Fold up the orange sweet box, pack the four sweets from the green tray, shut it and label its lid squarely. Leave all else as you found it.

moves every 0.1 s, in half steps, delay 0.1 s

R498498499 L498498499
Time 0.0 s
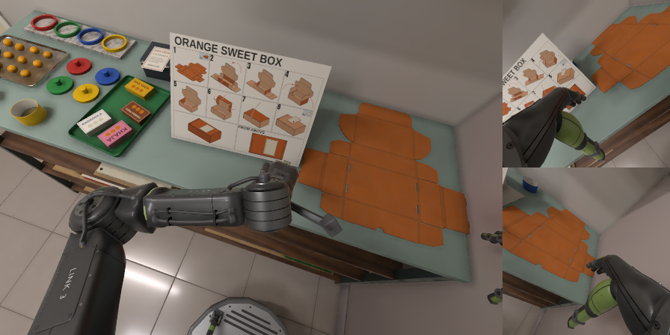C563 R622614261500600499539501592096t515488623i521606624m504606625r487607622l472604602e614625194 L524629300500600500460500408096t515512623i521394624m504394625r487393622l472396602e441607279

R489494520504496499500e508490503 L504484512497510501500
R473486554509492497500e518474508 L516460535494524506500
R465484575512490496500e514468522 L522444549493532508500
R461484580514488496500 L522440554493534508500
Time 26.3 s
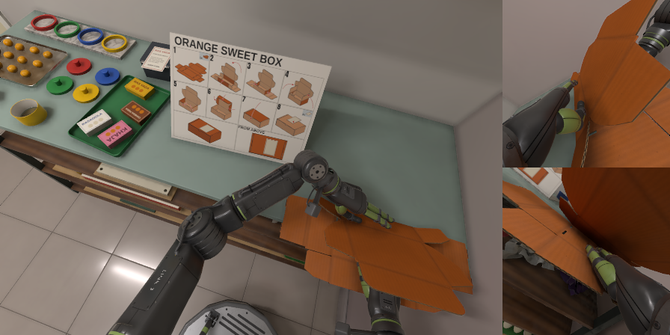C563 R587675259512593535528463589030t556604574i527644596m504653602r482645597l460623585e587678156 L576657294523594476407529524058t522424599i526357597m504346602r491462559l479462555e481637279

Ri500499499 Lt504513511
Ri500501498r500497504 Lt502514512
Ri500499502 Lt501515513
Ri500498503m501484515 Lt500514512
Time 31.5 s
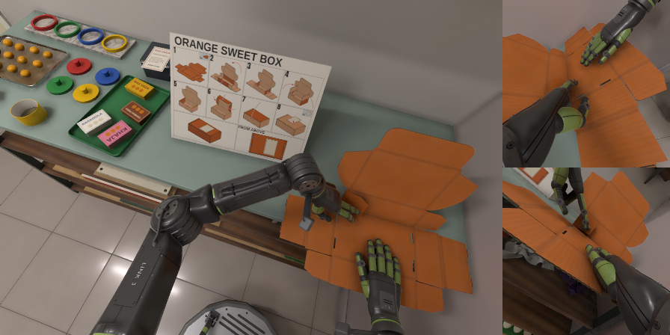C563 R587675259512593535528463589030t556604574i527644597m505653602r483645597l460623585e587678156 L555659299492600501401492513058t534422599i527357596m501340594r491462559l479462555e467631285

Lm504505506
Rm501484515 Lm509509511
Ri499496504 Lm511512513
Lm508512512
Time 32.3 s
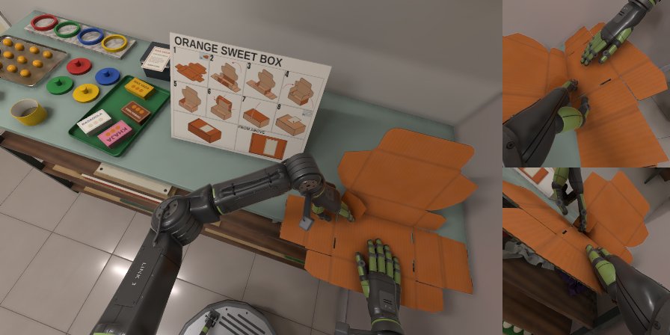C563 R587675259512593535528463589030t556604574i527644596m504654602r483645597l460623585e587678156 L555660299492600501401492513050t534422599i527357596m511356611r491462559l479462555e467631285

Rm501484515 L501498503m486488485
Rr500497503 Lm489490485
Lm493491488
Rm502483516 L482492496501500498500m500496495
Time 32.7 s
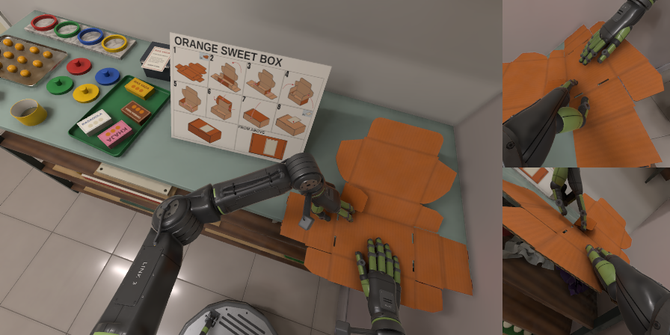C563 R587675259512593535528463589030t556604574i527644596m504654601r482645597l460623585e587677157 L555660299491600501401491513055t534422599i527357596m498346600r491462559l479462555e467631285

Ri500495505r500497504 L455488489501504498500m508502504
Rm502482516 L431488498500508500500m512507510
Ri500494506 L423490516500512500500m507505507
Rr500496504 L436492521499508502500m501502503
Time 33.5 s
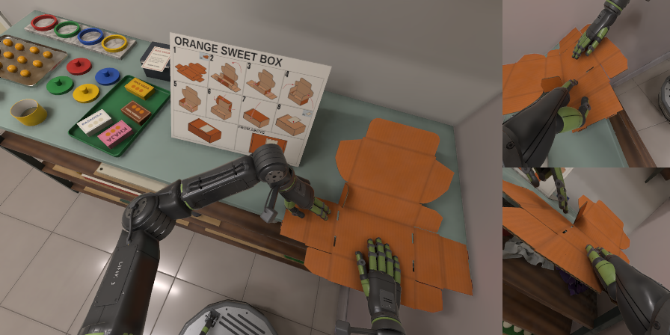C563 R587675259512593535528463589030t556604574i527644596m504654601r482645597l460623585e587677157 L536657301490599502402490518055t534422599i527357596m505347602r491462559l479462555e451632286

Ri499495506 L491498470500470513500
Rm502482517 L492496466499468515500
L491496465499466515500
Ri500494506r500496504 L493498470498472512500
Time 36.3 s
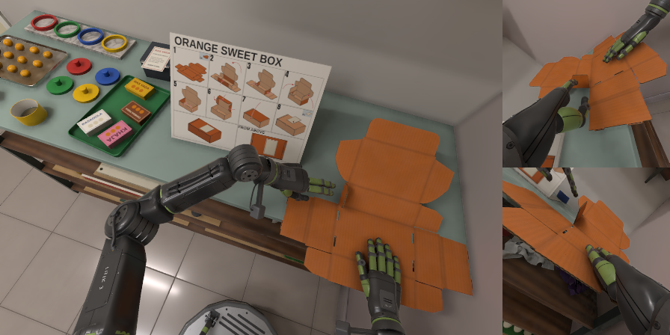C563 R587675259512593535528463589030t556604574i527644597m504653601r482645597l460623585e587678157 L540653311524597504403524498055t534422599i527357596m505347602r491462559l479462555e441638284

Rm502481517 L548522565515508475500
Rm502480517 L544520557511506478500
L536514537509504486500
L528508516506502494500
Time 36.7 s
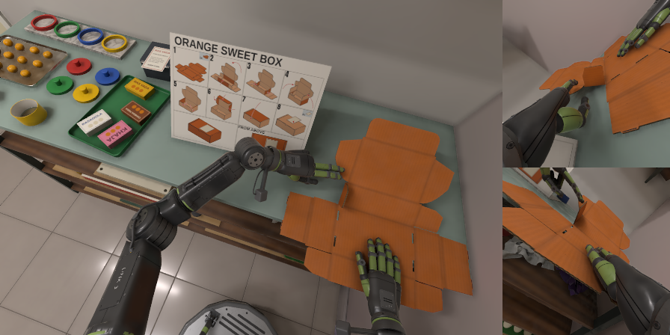C563 R587675259512593535528463589029t556604574i527643597m504653602r482645597l460623585e587678157 L551658326542590511409541506055t534422599i527357596m505347602r491462559l479462555e451643282

L532504500503500497500
Rm502481517 L539506490
L534506488
Rm502480518 L520504492
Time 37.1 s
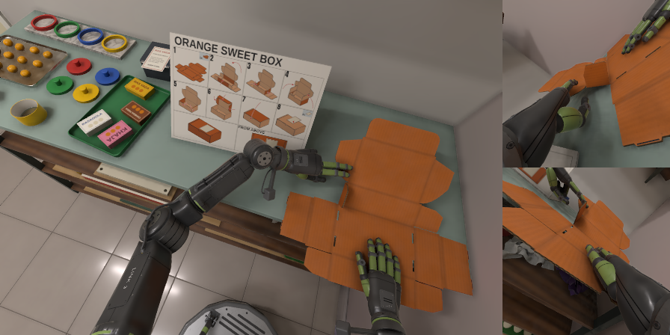C563 R587675259512593535528463589029t556604574i527643597m504653602r482645597l460623585e587678157 L558659327545588513411544508055t534422599i527357596m505347602r491462559l479462555e458644282

Ri499494506 L509504492
Rm502480517 L503506491
L497510489
L496512486
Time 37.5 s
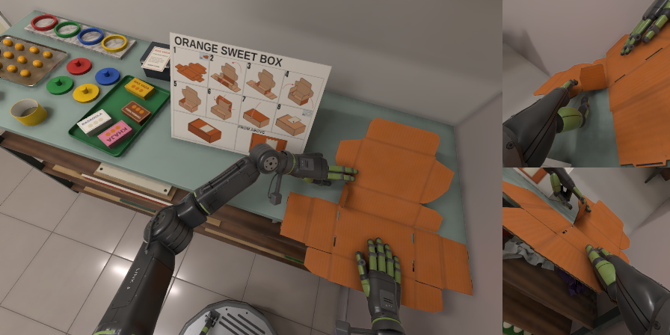C563 R587675259512593535528463589029t556604574i527643597m504653602r482645597l460623585e587678157 L561660325545588513411544508055t534422599i527357596m505347602r491462559l479462555e459644281

Rm502481517r500497504 L497508489
hold
Li500500501
Rr500497503 Li500502504
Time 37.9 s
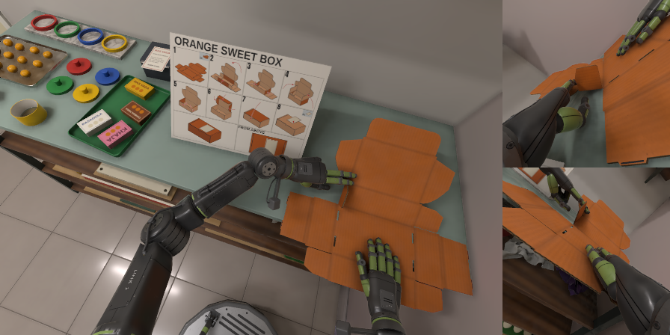C563 R587675259512593535528463589029t556604574i527643597m504653602r482645598l460623585e587678157 L560662322545588513411544508055t534422599i527357596m505347602r491462559l479462555e457646280

Rr500498502 Li499504506
Li500503504
Rr500498503 Li501501500
L503502499i503496494
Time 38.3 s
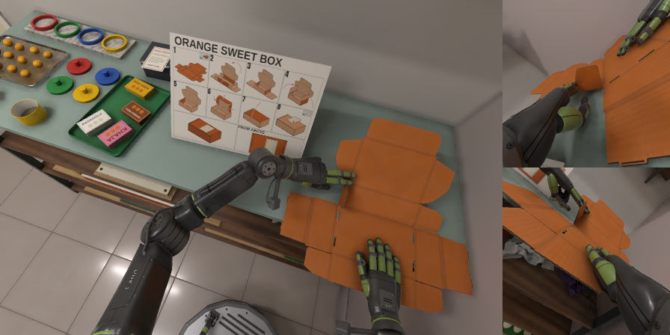C563 R587675259512593535528463589029t556604574i527643597m504653602r482645597l460623585e587678157 L560662322545588513411544508054t534422599i526359600m505347602r491462559l479462555e457646280

Rr500498502
Rr500494506 Li504495494
Ri500494507r500497502 Li504496494
Li503496494
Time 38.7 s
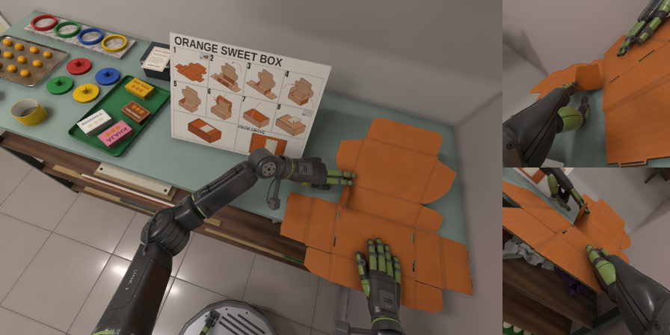C563 R587675259512593535528463589029t556604574i527643597m504653602r482644599l460623585e587678157 L560662322545588513411544508055t534422599i527356597m505347602r491462559l479462555e457646280

Ri500495505r499499500 Li501496494
Rm502482516r499499500 Li500496493m499500500
Ri500496505r500499500 L501496492497504501500i498496493
Rr500499499 L499490478496510501500i498496493
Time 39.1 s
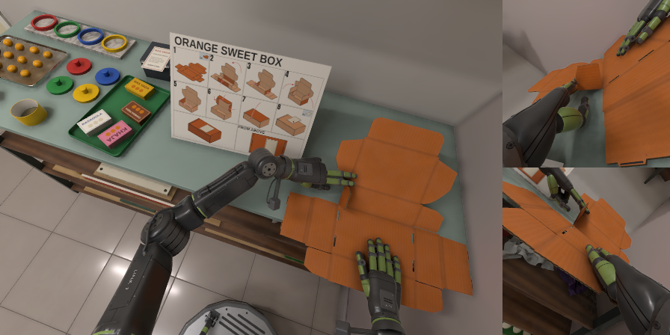C563 R587675259512593535528463589029t556604574i527643598m504653603r482644599l460623585e587678157 L561662322545588513411544508057t534422599i529353593m504346602r491462559l479462555e457646280

Ri500496505m502482516 L497486472496512501500i498496493
Ri499492508m502482516r500495503 L493490470493510502500i500496493
Rm502482516r500497501 L493494470493510502500i502496493m501500500
Ri500495504 L493498470493512502500i505497494
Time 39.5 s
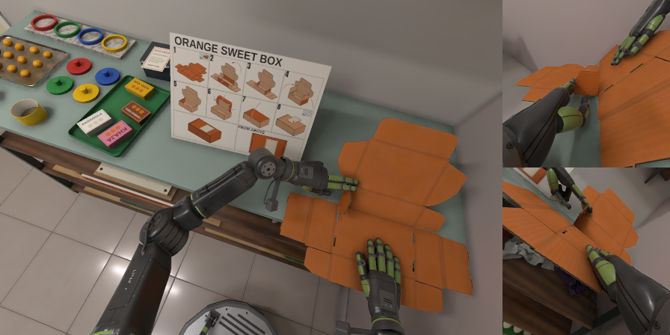C563 R587675259512593535528463589029t556604574i527643597m504653602r482644597l460623585e587678157 L560660316545589506411544513058t534422599i525351589m504346602r491462559l479462555e456646281

Ri500495505r500499500 L492502468493512502500i507498495
Ri500496504r500499501 L492506468493512502500i507500499
Rm502482516r499500500 L493510470493512502500i504501501
Rr500499502 L494512473495512503500i500502503e492502497
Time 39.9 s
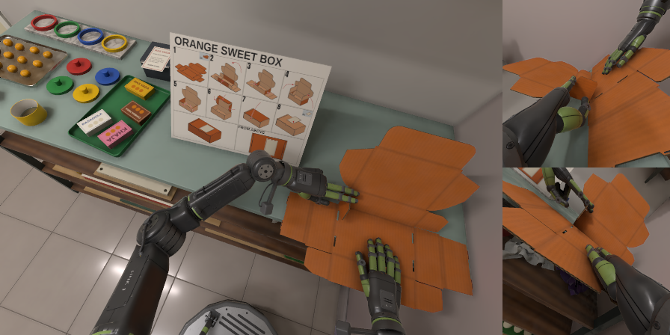C563 R587675259512593535528463589030t556604574i527644597m504654602r482644596l460623585e587678157 L558660309544590498412544518059t534422599i531349587m505346602r491462559l479462555e455647280

L496512480497508501500i495503504m500501501
Rm502481516 Li491502503m500503503
Rr500498503 Li488500500m500505505
L501506504499500504500i488498497m501505506
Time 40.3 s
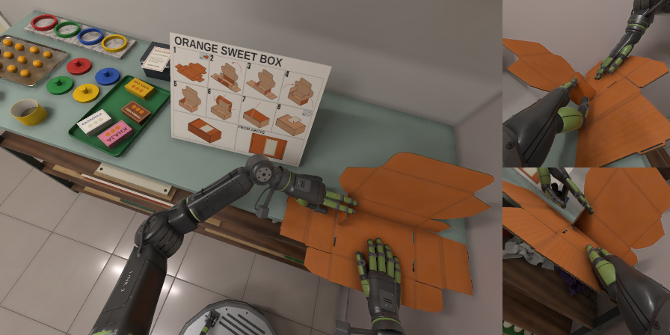C563 R587675259512593535528463589030t556604574i527644596m504654601r482644596l460623585e587677157 L556661304545589493414545522057t534422599i529353592m504346601r491462559l479462555e453648279

Li492497495m502504505
Ri499495506m502480517r500497505 Li500498496m503504505
Rr500498503 Li508500500m503504505
Ri499494506m502480517r500497504 L501508503i508503504m503505506
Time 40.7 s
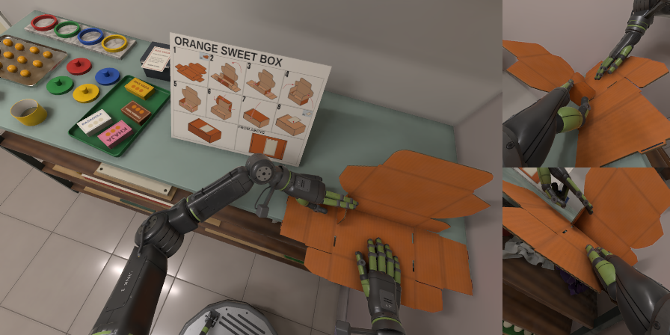C563 R587675259512593535528463589030t556604574i527644596m504654601r482645597l460623585e587677157 L556661304544589492414545522058t534422599i519351589m504346601r491462559l479462555e454648280

R499524497i500495505m502480518r500498503 L501514503i508501502m501505506
R496522499i500495505 L499518504i509499498m497506506
R484522503 L486516510i509497495m492506506
R468524508i500495505 L470514515i506497494m488505505
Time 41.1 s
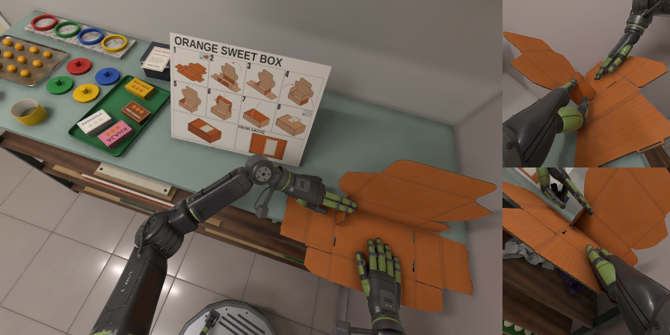C563 R587675259512593534528464589029t556604574i527643597m504653602r482645598l460623585e587677157 L556662304545589492414546523058t534422599i529353592m509346601r491462559l479462555e453648279

R451524513485498506500r501497504 L456512519i498499498m488508507
R437526517m506481517 L448510523i494504506m493510509
R432526520r502496505 L441508525i493506509m501509510
R432526522i502496505m507482516r502495505 L441500525m508499501
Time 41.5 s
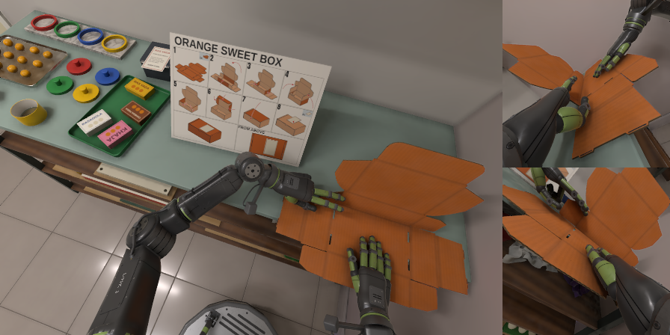C563 R579674262512593534530464588029t556604574i525642598m499653603r482644599l460623585e582680162 L548663307544590492413544523055t534422599i531352590m495352606r491462559l479462555e447649279

R430526519484496505500i503496505r502499500 L440498522m508494495
R430526519i503497504m508482515 L441500520500502500500m505494493
R432526520m509482515r501500500e478500546 L442500521m502496495
R432526520i502496504r501499501e501488547 L442500523
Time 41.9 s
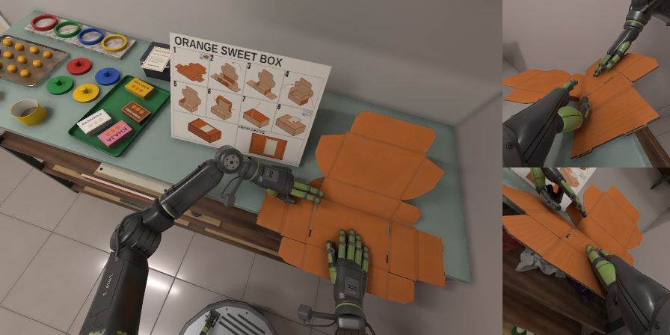C563 R566674266512593534531464588029t556604574i526643598m500653603r483644598l460623585e574682170 L535663312544590492413544523054t534422599i527356597m503349605r491462559l479462555e439648278

R432526520i502495505m510482516r500499501e513480551 L442500523
R433526518m510482516e514476553 L442500521
R433526518i502496503m511482516e501480553 L441500520
R433526518484496503500r499498502e477490549 L441500520
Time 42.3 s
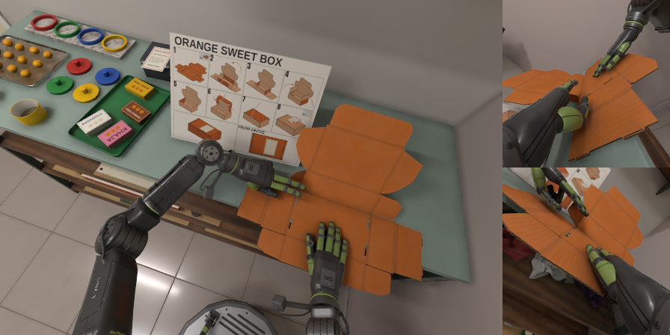C563 R553675271511593534531464588030t556604574i527643597m502653602r484645597l460623585e576679179 L522663316544590492413544523055t534422599i527356597m504347602r491462559l479462555e431647277

R433524518i501496504m511481517e460496544 L442500521
R433524518m511481517e454496542 L442500521
R433524518484496505500r498497503e455496540 L441500520
R433524518i500495506 L442500521
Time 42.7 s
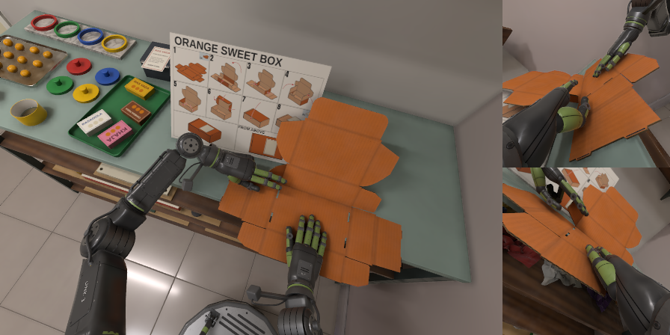C563 R539675275512593534531464588030t556604574i528644596m503654601r484645596l460623585e569678187 L508663321544590492413544523055t534422599i527356597m504347602r491462559l479462555e425645275

R435524518i499495506m511480517r498497504e461488540 L442498521
R435526516r498497504e480476546 L443500519499502502500
R435526516e491466554 L442500521
R435526516m509480517e489462558 L444498522
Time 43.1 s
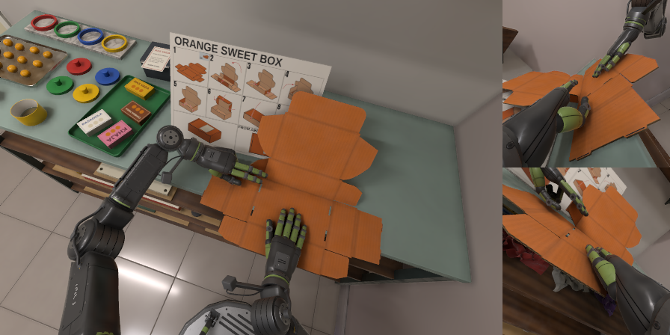C563 R526674280511593535532464588030t556604574i527644597m505654601r482646597l460623585e562675196 L495664325543590492413544523055t534422599i527356597m504347602r491462559l479462555e420643275

R435526518482496503500e485460556 L442500521500500500500
R435526516m509479518r499496504e482458555 L443500519
R435526516e478456552 L442500521
R442526515e478460546 L449500519
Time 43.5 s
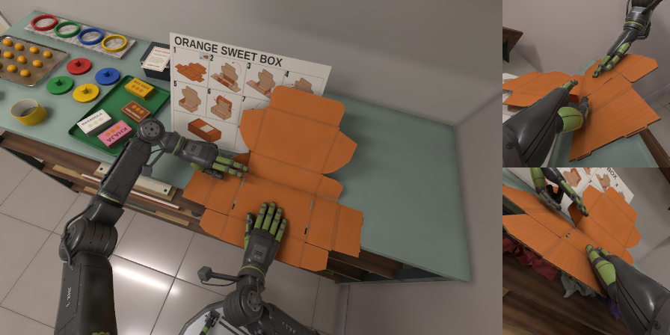C563 R512675284512593535532464587030t556604574i527644596m505654601r482646597l460623585e559667208 L482664330544590492414544524055t534422599i527356597m504347602r491462559l479462555e417640274

R466526508r499496505e485476525 L472500509
Rr500496505e494492506 L492498504
Ri500494506m509478518 L502498501
hold
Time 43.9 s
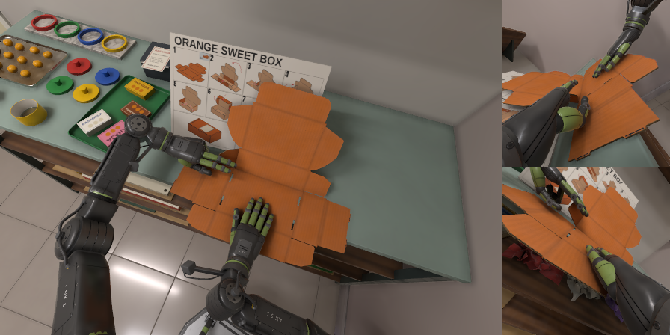C563 R505674287512593535532463587030t556604574i526644596m505654601r482645597l460623585e557661214 L475663332544590492414544524055t534422599i527356597m504347602r491462559l479462555e417638275

R497526497
Rm509478518 L489500503
Ri501495506 L465500505
L448498506501500503500
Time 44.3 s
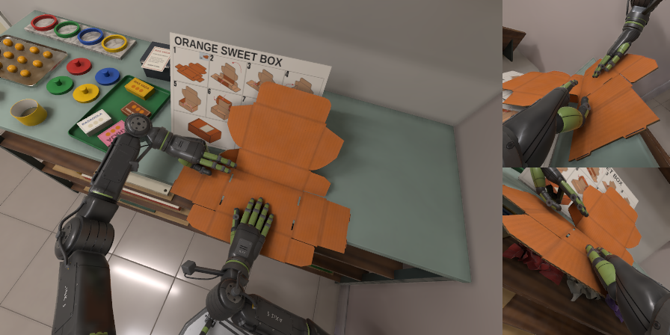C563 R505674287512593535532463587030t556604574i526643597m505654601r482645597l460623585e557661214 L474664332543590492413544524055t534422599i527356597m504347602r491462559l479462555e417638275

L445496507501500509500
Ri501495505r501495505 L449492508503498518500
L452488511504496527500
Rm508478519 L456486513504496533500
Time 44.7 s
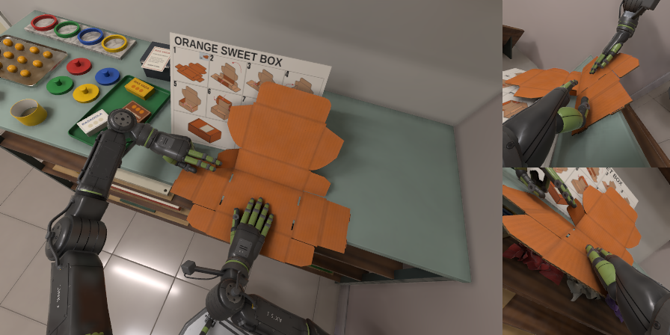C563 R505674287512593535532463587030t556604574i526643597m505654602r482645597l460623585e557661214 L462663334537593493410538524055t534422599i527356597m504347602r491462559l479462555e413635275

L460486512504496533500
L471488511503494530500
Ri502495505 L482488515505494529500
L492488516506494532500
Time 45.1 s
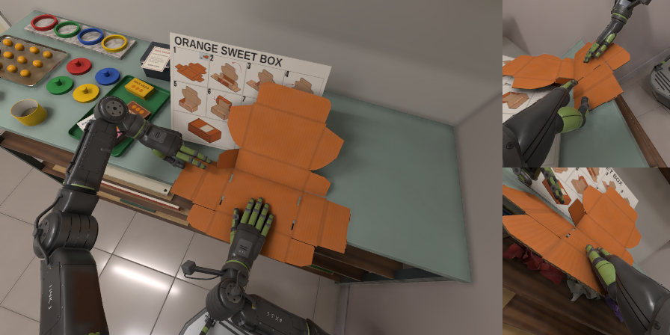C563 R505674287512593535532463587030t556604574i526643597m505654602r482645597l460623585e557661214 L452660337515599497403515521055t534422599i527356597m504347602r491462559l479462555e412629276

L501490517506494532500
L504492514504494525500
Rr501495506
hold
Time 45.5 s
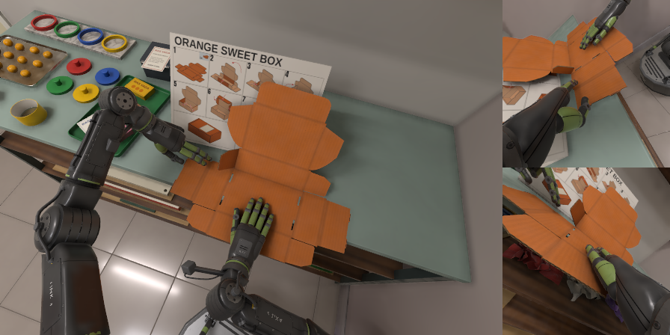C563 R505674287512593535532463587030t556604574i527643597m505654602r482645597l460623585e557661214 L451658340493600501402493517055t534422599i527356597m504347602r491462559l479462555e415625278

L500500500500500500500
hold
Rr501495505 L515500501500506500500
L538500500500516500500e522494511
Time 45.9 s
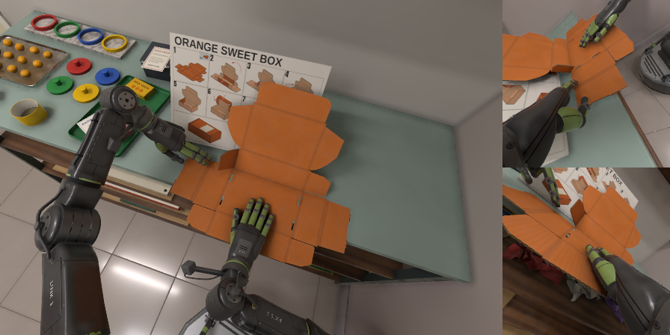C563 R505674287512593535532463587030t556604574i527643597m505654602r482645597l460623585e557661214 L451658341492600502402491517055t534422599i527356597m504347602r491462559l479462555e415625278

Rm507477518r502495505 L551498494500518500500e523494514
L547494484500514500500e515504507
Ri501495506 L539488473
L529484463500498500500
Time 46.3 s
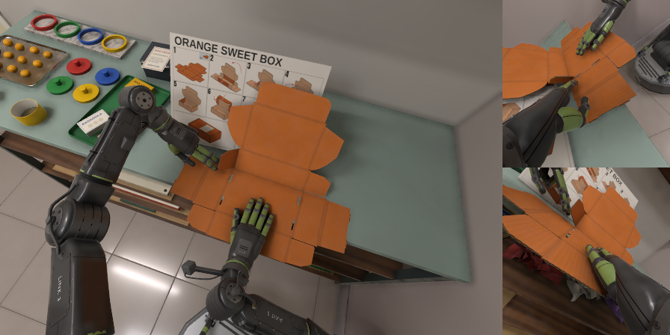C563 R505674287512593535532463587029t556604574i527643597m505653602r482645597l460623585e557661214 L461658338492600503404491528055t534422599i527356597m504347602r491462559l479462555e419625280

L528484459500490500500
L538492462500488500500
Ri501496504m507477519 L544500475500488500500m500499499
L543508491498492499500
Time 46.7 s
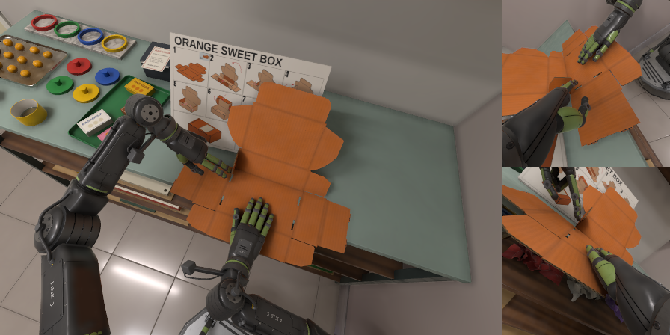C563 R505674287512593535532463587029t556604574i527643597m505653602r482645597l460623585e557661214 L468655330491600503403491522055t534422599i527356597m504347603r491462559l479462555e414627277

L542512501498494499500m501498498
Rm507477519 L540514505500494500500m501499499
L530512504
L516506503m499500500
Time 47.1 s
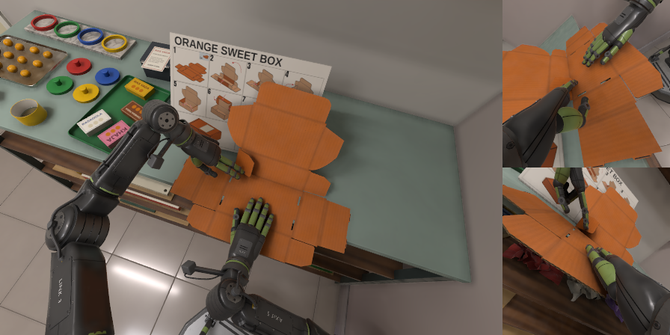C563 R505674287512593535532463587029t556604574i527643597m505653602r482645597l460623585e557661214 L476658330491600502402491517055t534422599i527356597m505346601r491462559l479462555e417629279

Lm498500500
Rm506477519 Lm497500501
L502500501m496501501
Lm496501502
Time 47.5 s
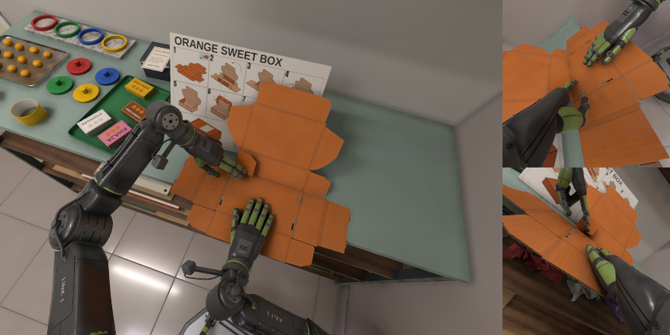C563 R505674287512593535532463587030t556604574i527643597m505653602r482645597l460623585e557661214 L477658330491600502402491517055t534422599i527356597m504346602r491462559l479462555e418629279

Lm497502502
Rr501495506 Lm499501501
Lm501500499
R497522495m506477520 L497500501m503498497
